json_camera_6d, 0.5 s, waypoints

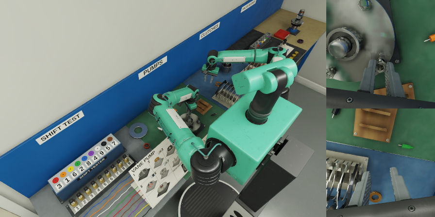R 329 -205 1553, 2 64 77, -92 -29 27, 32. L 182 25 1513, 1 64 77, -37 -71 60, 16. Base. Camera 1273, -2 -64 -77
{"right": {"position": [0.329, -0.205, 1.553], "rotation": [-0.393, 0.711, -0.582, -0.919, -0.291, 0.265], "gripper": 0.032}, "left": {"position": [0.182, 0.025, 1.513], "rotation": [-0.929, 0.292, -0.227, -0.370, -0.710, 0.599], "gripper": 0.016}, "base": [0.000, 0.000, 0.000]}

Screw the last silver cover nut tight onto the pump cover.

{"right": {"position": [0.329, -0.205, 1.554], "rotation": [-0.393, 0.711, -0.582, -0.919, -0.291, 0.265], "gripper": 0.032}, "left": {"position": [0.183, 0.031, 1.519], "rotation": [-0.929, 0.291, -0.227, -0.369, -0.711, 0.599], "gripper": 0.000}, "base": [0.000, 0.000, 0.000]}
